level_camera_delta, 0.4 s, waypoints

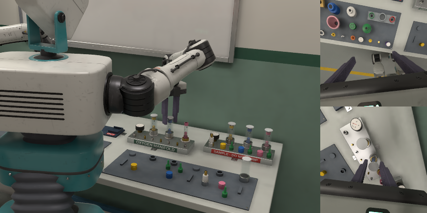R 58 566 1397, 0 100 0, 83 0 56, 41. L -405 428 1228, 0 100 0, 100 0 -9, 128. Base. Camera 1435, 1 34 94, 100 -3 0

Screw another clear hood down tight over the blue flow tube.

R500499500500464500500 L500500500 B499500500
